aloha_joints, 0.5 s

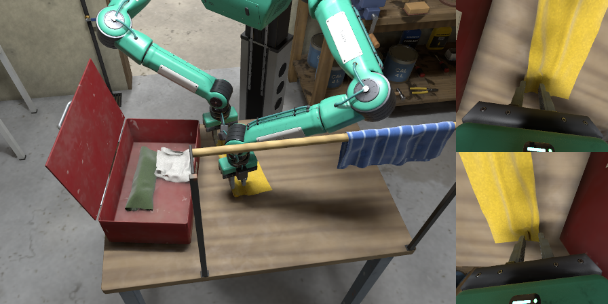R joints 72 -5 -121 95 -113 64 56, 353 118 42, 0 0 -100, 82 -57 0, 28. L joints 68 51 -109 105 63 -60 -61, 475 277 40, 0 1 -100, -82 58 0, 28. Torso joints 810. Base. Camera 1096 692 1091, -52 -38 -77, -59 81 0
[1.181, 0.891, -1.904, 1.835, 1.103, -1.055, -1.069, 0.25, 1.262, -0.085, -2.108, 1.664, -1.973, 1.124, 0.970, 0.26, 0.810, 0.000, 0.000, 0.000]

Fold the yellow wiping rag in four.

[1.172, 0.886, -1.905, 1.824, 1.096, -1.046, -1.070, 0.25, 1.253, -0.087, -2.113, 1.653, -1.978, 1.119, 0.966, 0.26, 0.810, 0.000, 0.000, 0.000]
